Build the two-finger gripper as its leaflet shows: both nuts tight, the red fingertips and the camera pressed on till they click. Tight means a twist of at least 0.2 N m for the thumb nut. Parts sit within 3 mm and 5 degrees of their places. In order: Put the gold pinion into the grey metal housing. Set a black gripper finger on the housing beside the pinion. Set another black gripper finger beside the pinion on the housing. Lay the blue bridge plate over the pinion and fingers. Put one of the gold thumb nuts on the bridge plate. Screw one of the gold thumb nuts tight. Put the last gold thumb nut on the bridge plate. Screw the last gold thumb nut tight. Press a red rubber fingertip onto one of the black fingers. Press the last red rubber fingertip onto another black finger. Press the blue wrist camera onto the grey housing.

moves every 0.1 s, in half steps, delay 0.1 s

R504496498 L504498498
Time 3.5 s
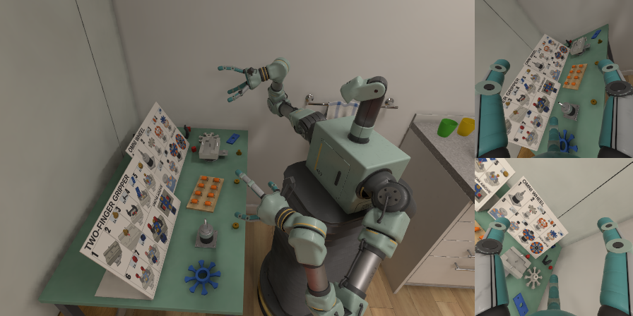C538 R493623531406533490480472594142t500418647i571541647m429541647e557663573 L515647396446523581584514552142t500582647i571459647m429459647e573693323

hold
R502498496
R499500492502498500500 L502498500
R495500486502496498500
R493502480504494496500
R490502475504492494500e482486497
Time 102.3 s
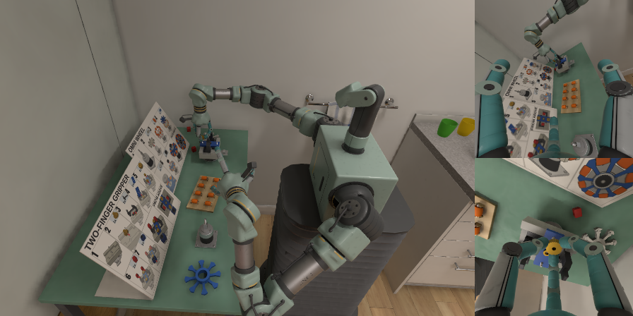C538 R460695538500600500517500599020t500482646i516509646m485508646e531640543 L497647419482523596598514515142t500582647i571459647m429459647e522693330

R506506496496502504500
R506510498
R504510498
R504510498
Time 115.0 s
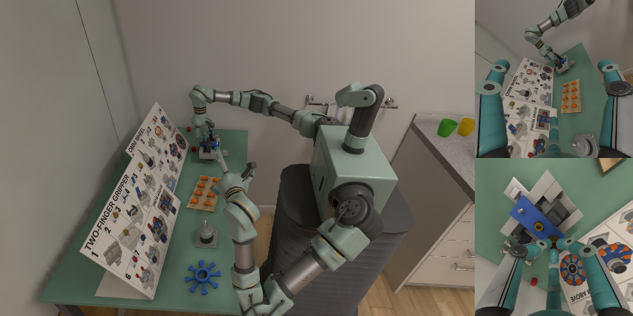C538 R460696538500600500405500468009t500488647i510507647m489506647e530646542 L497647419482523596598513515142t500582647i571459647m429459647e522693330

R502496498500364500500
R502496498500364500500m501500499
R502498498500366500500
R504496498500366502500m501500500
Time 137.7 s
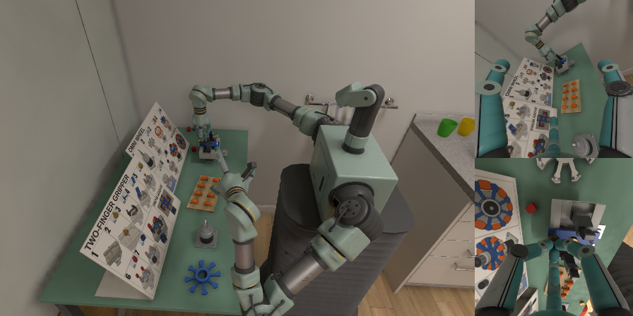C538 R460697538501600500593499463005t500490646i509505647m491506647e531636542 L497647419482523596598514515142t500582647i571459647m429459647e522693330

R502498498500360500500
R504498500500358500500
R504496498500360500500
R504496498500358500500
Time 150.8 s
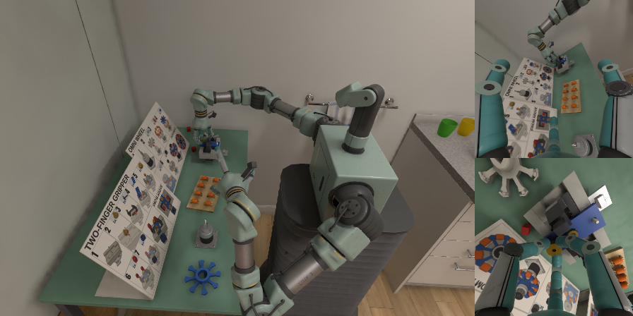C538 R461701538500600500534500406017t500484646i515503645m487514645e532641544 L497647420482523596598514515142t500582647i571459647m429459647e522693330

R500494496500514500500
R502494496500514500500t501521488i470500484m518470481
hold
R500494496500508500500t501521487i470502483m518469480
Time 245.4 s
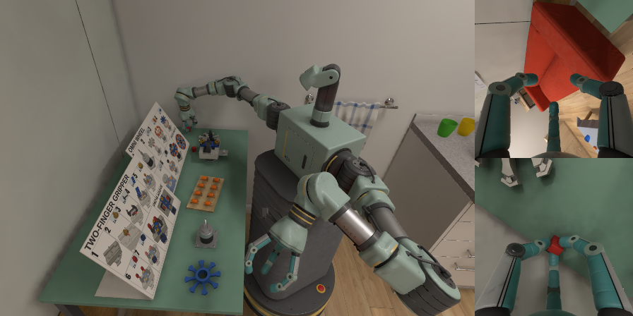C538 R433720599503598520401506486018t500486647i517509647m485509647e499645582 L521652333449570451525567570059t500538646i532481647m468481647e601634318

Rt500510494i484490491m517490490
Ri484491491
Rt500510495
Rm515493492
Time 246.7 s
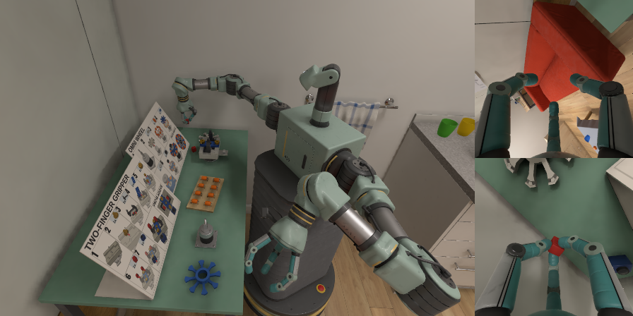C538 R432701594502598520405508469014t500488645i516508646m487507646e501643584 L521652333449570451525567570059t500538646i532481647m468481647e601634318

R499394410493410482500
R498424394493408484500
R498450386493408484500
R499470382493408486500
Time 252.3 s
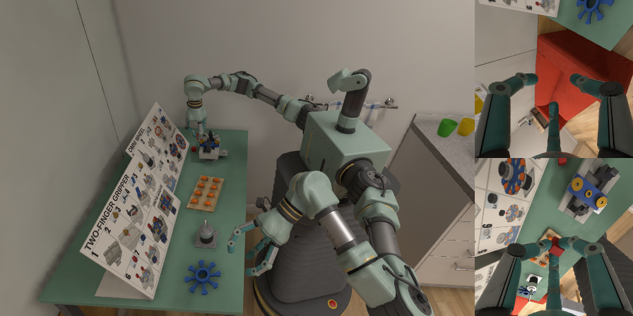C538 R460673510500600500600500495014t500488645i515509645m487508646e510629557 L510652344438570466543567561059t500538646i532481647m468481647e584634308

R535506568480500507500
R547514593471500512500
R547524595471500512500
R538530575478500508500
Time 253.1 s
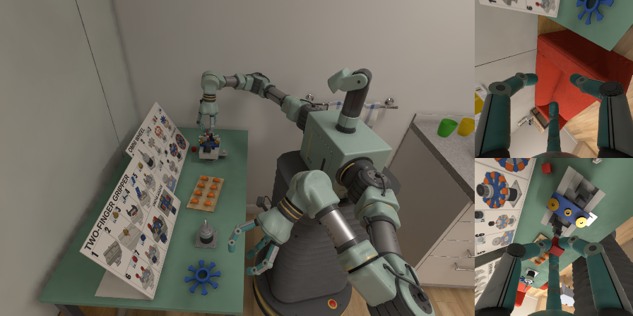C538 R469680529493598480600506495014t500488645i515509645m487508646e530639578 L510652344438570466543567561059t500538646i532481647m468481647e584634309

hold
hold
hold
hold
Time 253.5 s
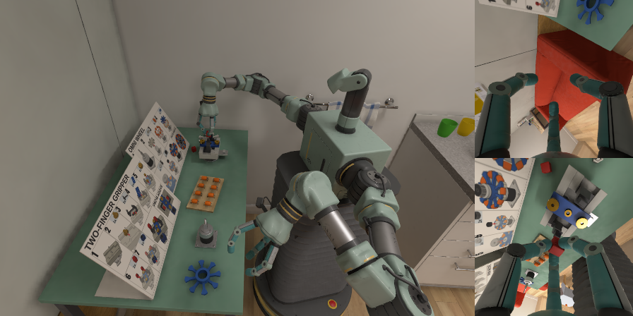C538 R469681529493598481600506495014t500488645i515509645m487508646e530640578 L510652344438570466543567561059t500538646i532481647m468481647e584634308

hold
Rt500506497i481494490m518495491
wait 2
R502498498502500498500
R498502496508502493500
R496506494513502489500
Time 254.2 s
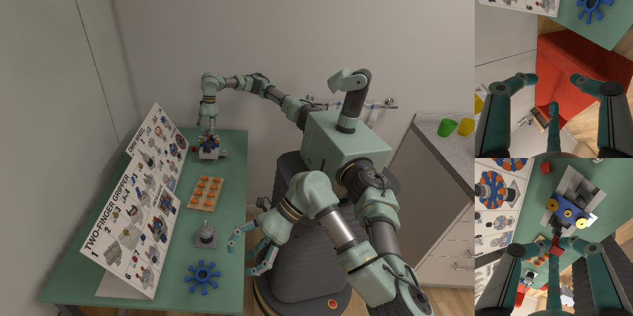C538 R469681529494598481600505495014t500488645i515509645m487508646e530639578 L510652344438570466543567561059t500538646i532481647m468481647e584634308

R496508494511502491500
R498510496
R500510500502500498500
R504510500
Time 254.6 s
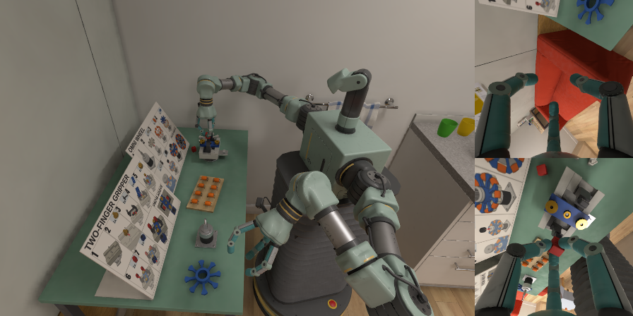C538 R468684528498599487600501494014t500488645i515509645m487508646e526639575 L510652344438571466543567561059t500538646i532481647m468481647e584634308

R504510500
R502512500
R502512500
R502510500
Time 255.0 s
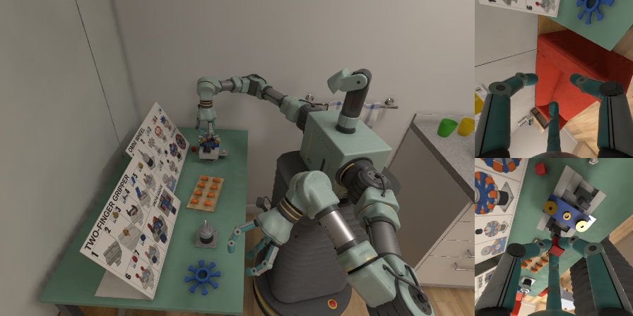C538 R468686528499599487600500494014t500488645i515509645m487508646e526640575 L510652344438570466543567561059t500538646i532481647m468481647e584634308

hold
hold
hold
R500504502
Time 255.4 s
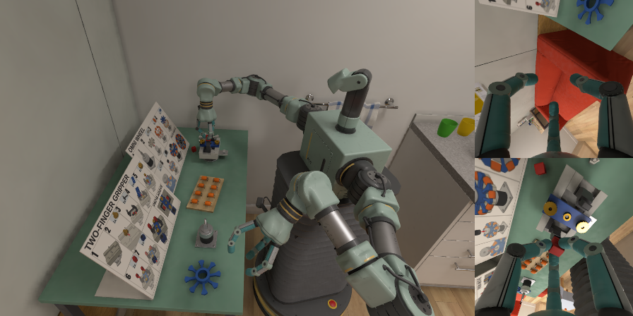C538 R468687528499599487600500494014t500488645i515509645m487508646e526640575 L510652344438570466543567561059t500538646i532481647m468481647e584634308

R500508502
R500512502
R500516502
R500518502
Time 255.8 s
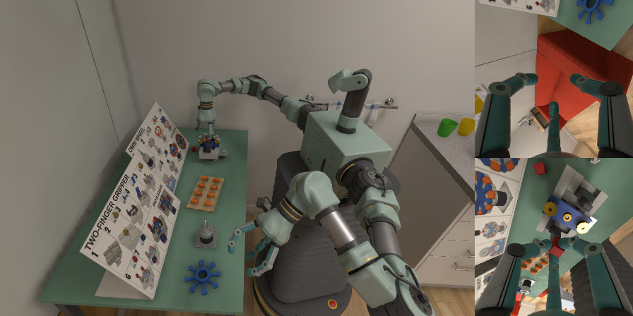C538 R468688528499599487600500494014t500488645i515509645m487508646e526640575 L510652344438570466543567561059t500538646i532481647m468481647e584634308

R500520502
Rt500504498m518496491
hold
R500506502
R500500502m519496491
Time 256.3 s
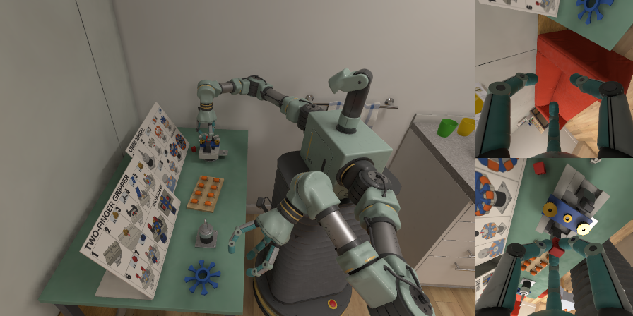C538 R468689528499599487600500494014t500489645i515509645m486508646e526641575 L511652344438570466543567561059t500538646i532481647m468481647e583634309

R500496502
R500492502i482493490
R502492502
hold
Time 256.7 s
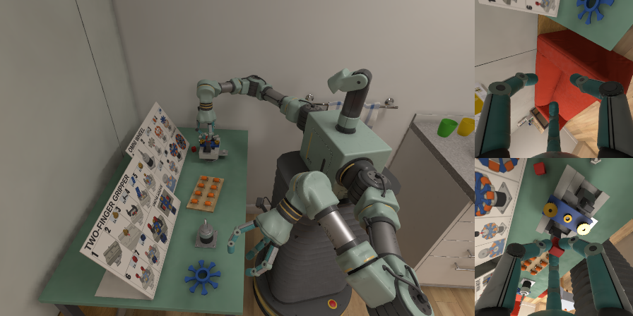C538 R468688528499599487600500494014t500488645i515509645m486508646e526641575 L510652344438571466543567561059t500538646i532481647m468481647e584634309

hold
hold
R502494500
Rt500503499i486495493m514496494
Rt500501500i495498498m505499498
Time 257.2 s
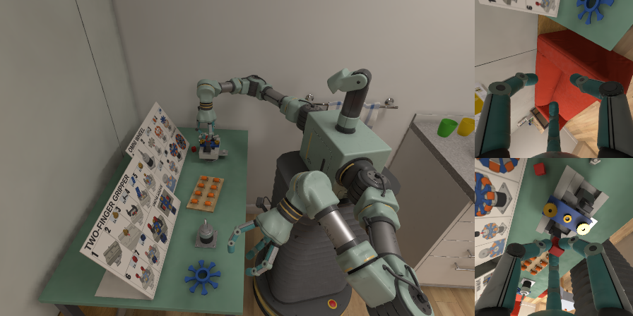C538 R468688528499599487600500494014t500488645i515509645m486508646e526641575 L510652344438570466543567561059t500538646i532481647m468481647e584634308

Rt500499500i501500500m499500500
Rt500498500i502501500m499501500
Rt500497500i502502500m498502500
Rt500496500i503502500m497502500
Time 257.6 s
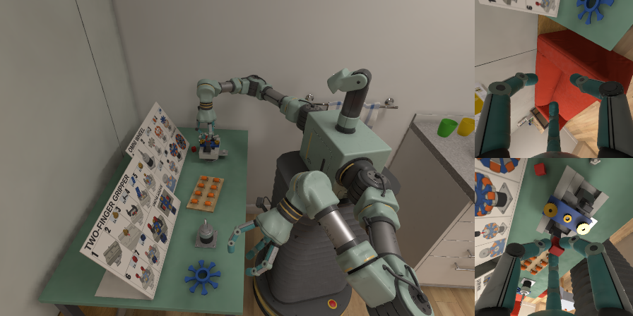C538 R468688528499599487600500494018t500486646i516510646m484508647e526641575 L510652344438570466543567561059t500538646i532481647m468481647e584634308

Rt500491500i506504500m494504499
Rt500492501i505502501m496503500
Rt500494501i502501501m497502500
hold
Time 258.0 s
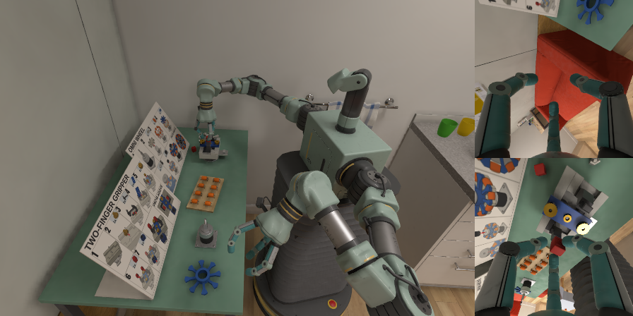C538 R468688528499599487600500494031t500478646i521513646m480512646e526641575 L510652344438570466543567561059t500538646i532481647m468481647e584634308

Rt500498500
Rt500499500
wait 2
R502488500t500499500i501500500m499500500
R502480500
R502472500
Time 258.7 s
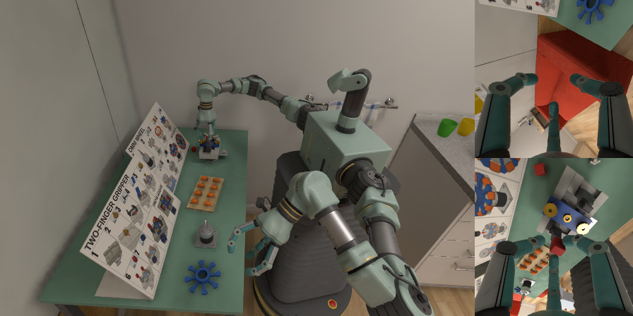C538 R468688528499599487600500494033t500475646i521513647m479512646e526641575 L510652344438570466543567561059t500538646i532481647m468481647e584634308

R500472502500502502500
R489476515501506508500
R478480530501512514500
R469482542501516518500
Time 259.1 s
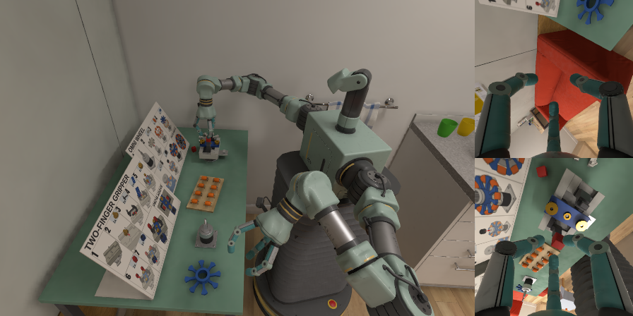C538 R467684529498599487600501493035t500474647i522513647m478512646e526639575 L510652344438570466543567561059t500538646i532481647m468481647e584634308

R467484544501518520500
R469496542500520522500
R471508540498520524500
R473516538498522526500
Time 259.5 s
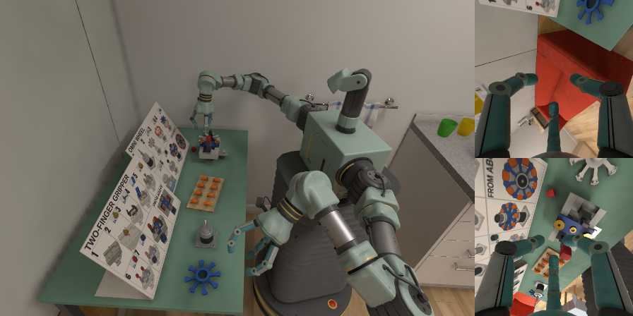C538 R461681536486598489598512484035t500474647i522513647m478512646e529639577 L510652344438570466543567561059t500538646i532481647m468481647e584634308

R471518538498522528500
R469524540496524530500
R467530544496524530500
R473528536496518524500
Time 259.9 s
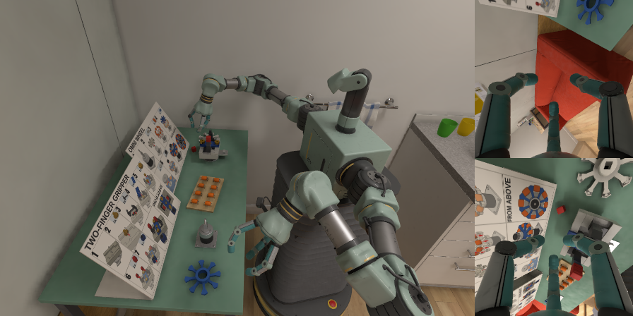C538 R454685544467594491590529468035t500474647i522513647m478512646e535643581 L510652344438570466543567561059t500538646i532481647m468481647e584634308

R482522525497512518500
R493512511
hold
hold
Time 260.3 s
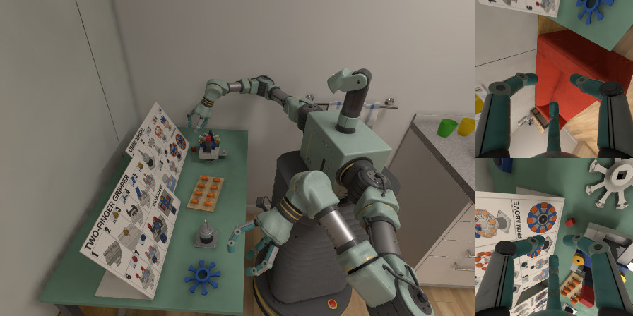C538 R450690549455589492583539460035t500474647i522513647m478512646e540645584 L510652344438570466543567561059t500538646i532481647m468481647e584634308

hold
hold
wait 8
R496512500499500490500
R490530503498500476500
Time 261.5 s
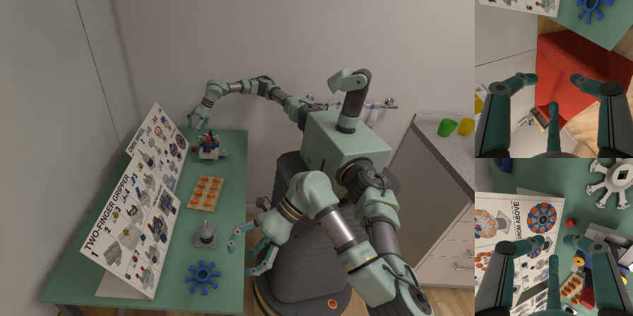C538 R450690549455589492583539460035t500474647i522513647m478512646e540645584 L510652344438570466543567561059t500538646i532481647m468481647e584634308

R484550505497500458500
R480562505498500444500
R482566503498500440500
R484562501498498442500
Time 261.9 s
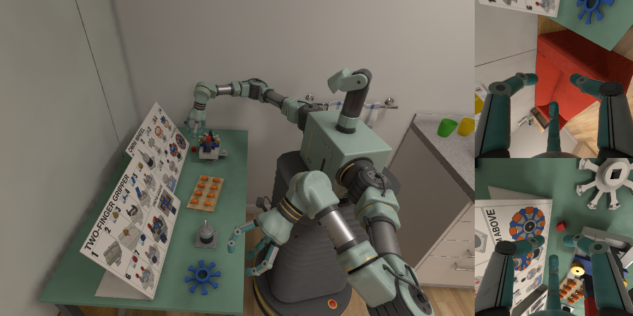C538 R447700550480598491590514460035t500474647i522513647m478512646e529646577 L510652344438570466543567561059t500538646i532481647m468481647e584634308

R492562501499500452500
R496564498500500468500
R502566496501500484500
R506558496
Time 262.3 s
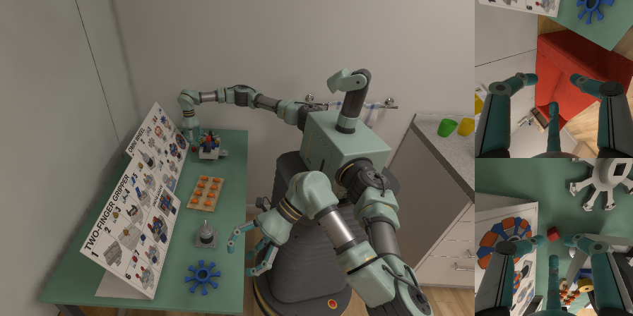C538 R446710550507599489591490460035t500474647i522513647m478512646e513648562 L510652344438571466543567561059t500538646i532481647m468481647e584634308

R508542497
R506528498
R504514498
R502506498
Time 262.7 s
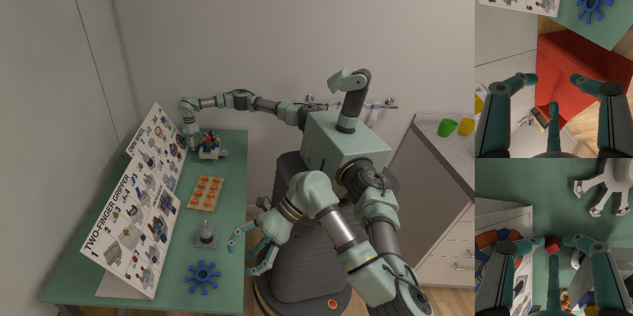C538 R447720550509599489591487460035t500474647i522513647m478512646e511653560 L510652344438570466543567561059t500538646i532481647m468481647e584634308

hold
hold
hold
Rt500504500i496498500m503499500
Rt500505500m504498500
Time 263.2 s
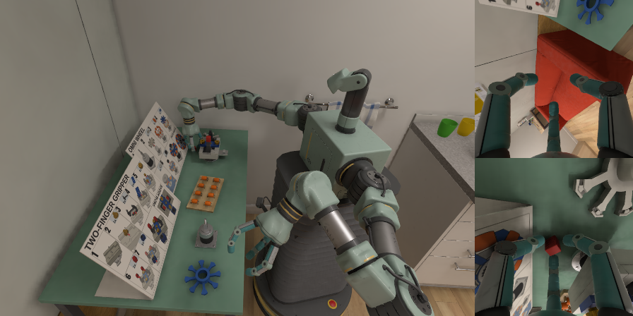C538 R446721549509599489591488460035t500474647i522513647m478512646e511653560 L510652344438570466543567561059t500538646i532481647m468481647e584634308

Rt500505500i495498500
Rt500505500i495497500m504498500
Rt500505500i496497500m504498500
Rt500505500i495497500m504498500
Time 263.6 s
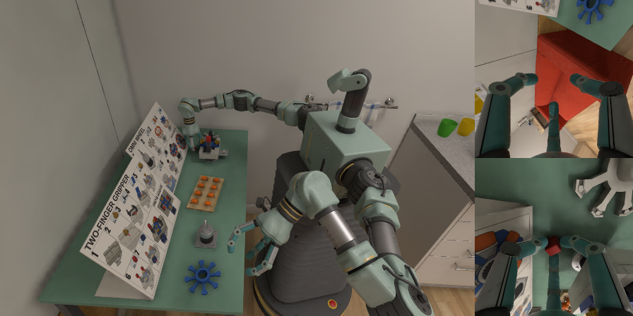C538 R446721549509599490591488460025t500480647i517510647m482510646e511653560 L510652344438570466543567561059t500538646i532481647m468481647e584634308

Rt500503500i495497500m504498500
Rt500499500i495497500m499500500
Rt500505498i494497497m506496497
Rt500511495i489494493m512492493
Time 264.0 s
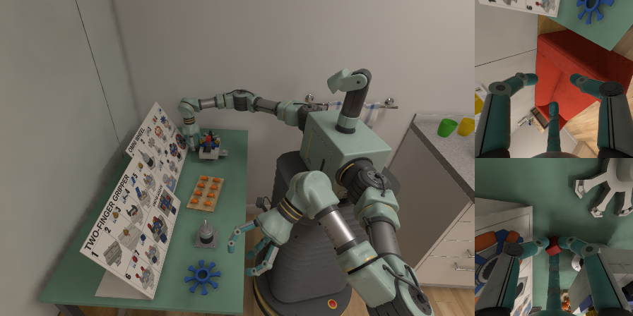C538 R446721549509599490591488460019t500482647i513507648m483510647e511653560 L510652344438570466543567561059t500538646i532481647m468481647e584634308

hold
Ri492495495
hold
Rm511492494
Rt500510495
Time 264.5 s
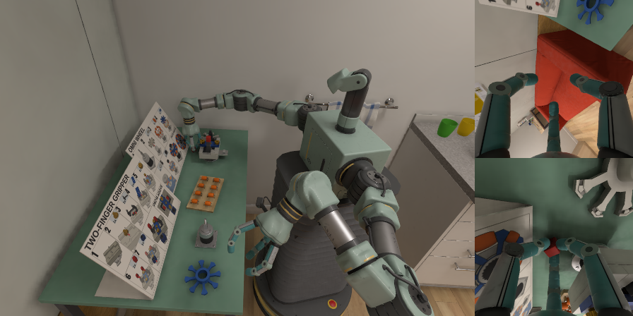C538 R446721549509599490591488460015t500484646i511506645m485509646e511653560 L510652344438570466543567561059t500538646i532481647m468481647e584634308

Ri492495495m511491494
R502494500m512491493
R502482500t500511495i491494495
R500466502m512490493
R500450504500504500500
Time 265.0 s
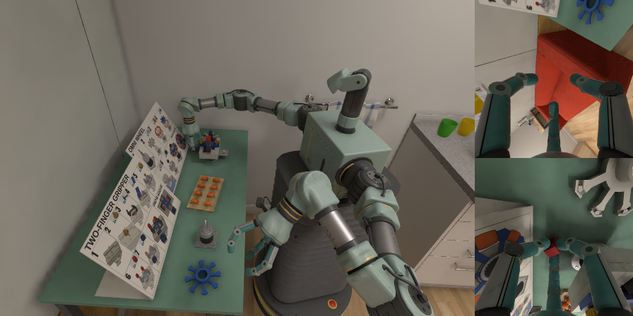C538 R446720549509599489591488460014t500484646i511506645m485509646e511653560 L510652344438570466543567561059t500538646i532481647m468481647e584634308

R500438506500506500500i490494494m513490492
R500434506500508500500t500512494m513489492
R502434504500510500500
R506434502500516500500i490493494
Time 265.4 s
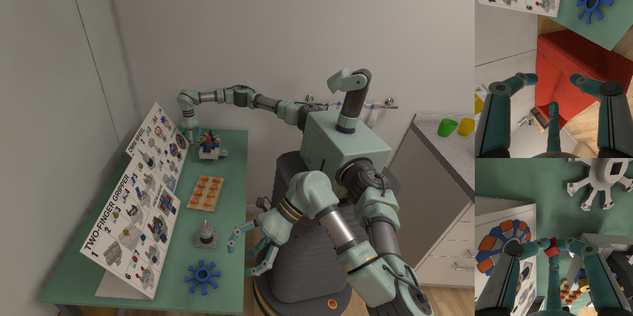C538 R446709551508599489589488457014t500484646i511506645m485509646e512648561 L510652344438570466543567561059t500538646i532481647m468481647e584634308

R510436499502522500500m514489492
R514436499502526500500t499513494m514488492
R516436497500528500500i489493494
R526440496500530500500
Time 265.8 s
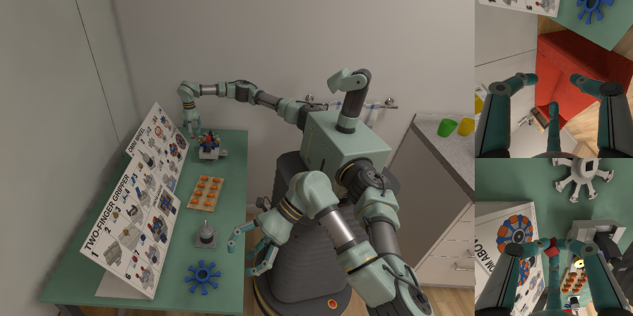C538 R447698551507599489583488445014t500484646i511506645m485509646e513643563 L510652344438570466543567561059t500538646i532481647m468481647e584634308

R536446493500532500500
R544450493500534500500
R546450493500534500500
R547454491500532500500
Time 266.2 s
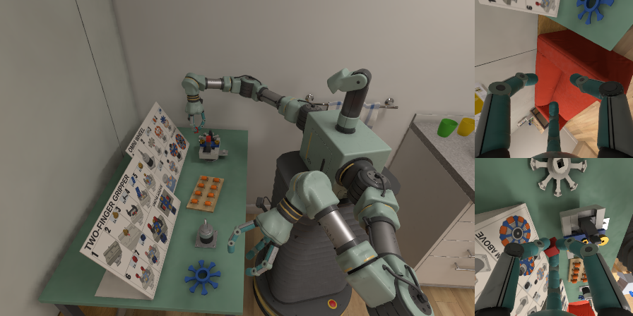C538 R452690550504599488572488431014t500484646i511506645m485509646e519639569 L510652344438570466543567561059t500538646i532481647m468481647e584634308

R551460490498530500500
R553464490498528498500
R555466490498526498500
R559472488500524498500t499514493i490494494m514487491
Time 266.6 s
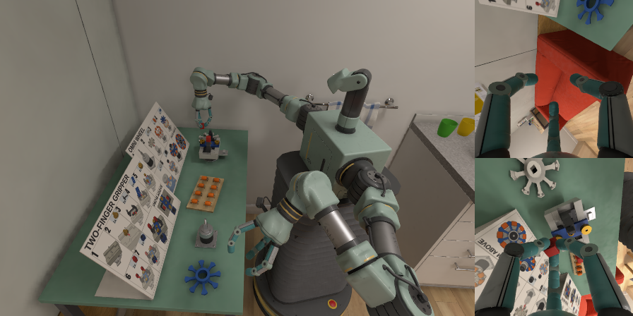C538 R461683548502599487557488419014t500484646i511506645m485509646e526638575 L510652344438570466543567561059t500538646i532481647m468481647e584634308

R559484488500520500500
R544500493
R522512496
R506512498498500498500
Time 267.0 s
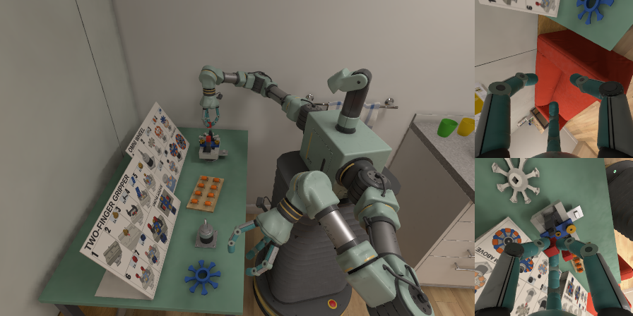C538 R471680547500599487546488412014t500484646i510506645m485508646e533639580 L510652344438570466543567561059t500538646i532481647m468481647e584634308

R502506498t499514493i491494495
hold
hold
hold
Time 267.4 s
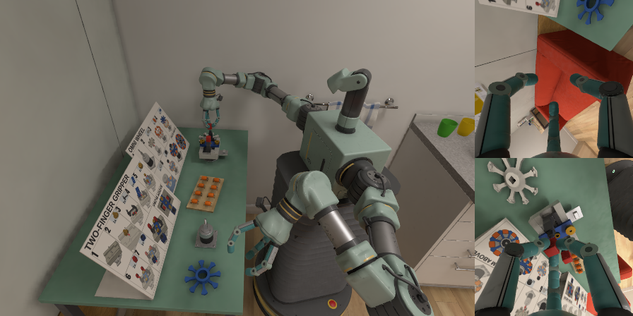C538 R471682546501599486546487412014t500484646i511506645m485508646e534640580 L510652344438571466543567561059t500538646i532481647m468481647e584634308

hold
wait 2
Rt499514492i492494495m514487490
hold
Rt499514493
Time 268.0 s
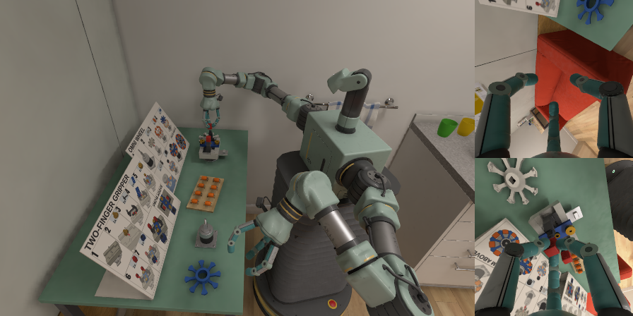C538 R471682546501599486546487412014t500484646i511506645m485508646e534640580 L510652344438570466543567561059t500538646i532481647m468481647e584634308

hold
hold
R504500500502500504500
R506502502505500510500t499514493i493495496m513487491
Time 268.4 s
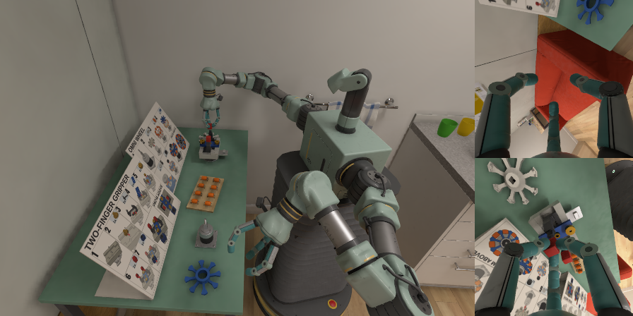C538 R471681546501599486546487412014t500484646i511506645m485508646e534639580 L510652344438570466543567561059t500538646i532481647m468481647e584634308

R508506505507500516500
R510508505507500514500
R508510503
R504510500
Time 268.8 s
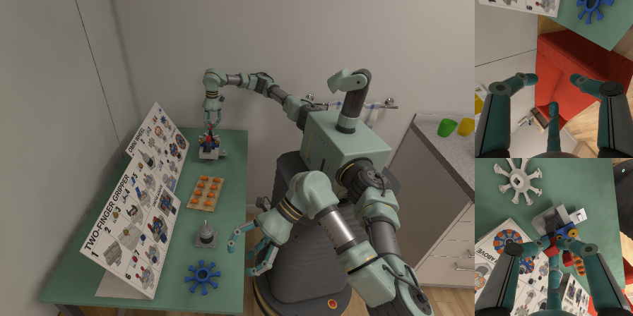C538 R471683547494599490547494412014t500484646i511506645m485508646e537640583 L510652344438570466543567561059t500538646i532481647m468481647e584634308

R502510498500500502500
R502510498
R502510500
R502510500t499514493i494495496
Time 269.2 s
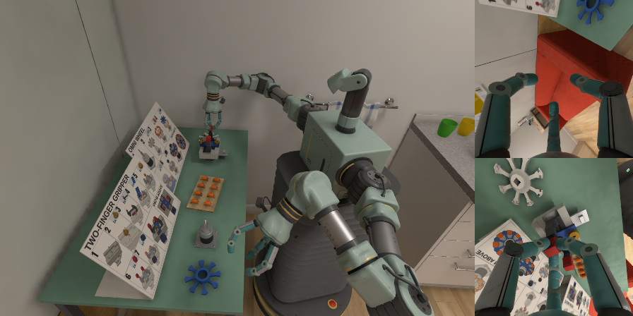C538 R472685547492599490547495412014t500484646i511506645m485508646e538641583 L510652344438570466543567561059t500538646i532481647m468481647e584634308

R502510500t499514493
R502508500t499514493
hold
hold
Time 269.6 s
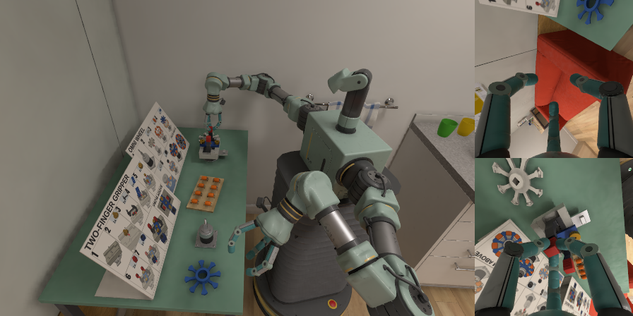C538 R472687547492599490547495412014t500484646i511506645m485508646e539642583 L510652344438570466543567561059t500538646i532481647m468481647e584634308

hold
R504504502500502498500
R504510502
R504514502
